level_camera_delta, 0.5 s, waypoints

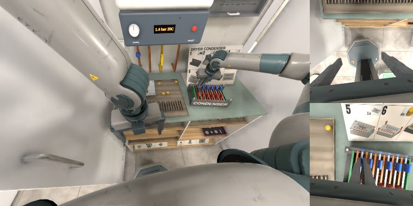R 330 539 569, 2 96 27, 100 0 -6, 6. L -51 400 145, 0 100 0, 97 0 22, 128. Camera 633, 0 80 60, 100 0 0

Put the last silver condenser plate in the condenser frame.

R500511500500500500518 L500500499500500500500
